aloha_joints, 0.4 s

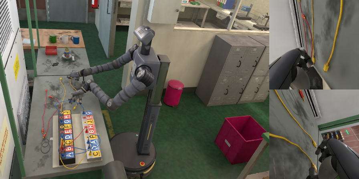R joints 29 34 -42 87 -11 -64 33, 634 -336 24, 20 -55 -81, 98 6 20, 23, tips 17 21 106, 16 73 107, 7 43 74, -10 40 66, -21 39 59. L joints 38 3 -59 78 -22 -94 16, 580 82 39, 13 76 -64, -96 26 11, 22, tips 16 -21 106, 17 -73 108, 6 -44 74, -10 -40 66, -21 -39 60. Torso joints 780. Base. Camera 430 1573 1237, -18 -81 -55, -98 12 14
[0.656, 0.050, -1.037, 1.367, -0.380, -1.639, 0.288, 0.23, 0.016, -0.021, 0.106, 0.017, -0.073, 0.108, 0.006, -0.044, 0.074, -0.010, -0.040, 0.066, -0.021, -0.039, 0.060, 0.506, 0.591, -0.729, 1.514, -0.191, -1.122, 0.578, 0.24, 0.017, 0.021, 0.106, 0.016, 0.073, 0.107, 0.007, 0.043, 0.074, -0.010, 0.040, 0.066, -0.021, 0.039, 0.059, 0.780, 0.000, 0.000, 0.000]

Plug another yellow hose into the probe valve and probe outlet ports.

[0.656, 0.050, -1.037, 1.367, -0.380, -1.639, 0.287, 0.23, 0.016, -0.021, 0.106, 0.017, -0.073, 0.108, 0.006, -0.044, 0.074, -0.010, -0.040, 0.066, -0.021, -0.039, 0.060, 0.658, 0.514, -0.784, 1.298, -0.184, -1.296, 0.454, 0.24, 0.017, 0.021, 0.106, 0.016, 0.073, 0.107, 0.007, 0.043, 0.073, -0.010, 0.040, 0.065, -0.021, 0.039, 0.059, 0.780, 0.000, 0.000, 0.000]
